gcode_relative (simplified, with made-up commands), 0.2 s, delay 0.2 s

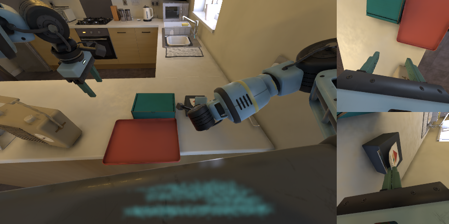R 464 -224 117, 75 -36 -56, 57 -8 82, 0. L 493 220 262, 18 -1 -98, -98 13 -18, 69. Base. Head -8 49. Camera 95 -11 525, 65 -9 -75, -14 -99 0

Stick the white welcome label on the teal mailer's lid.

T1 G91 G1 X-5.1 Y1.7 Z30.8 A0.0 B0.0 C0.0 S1.8
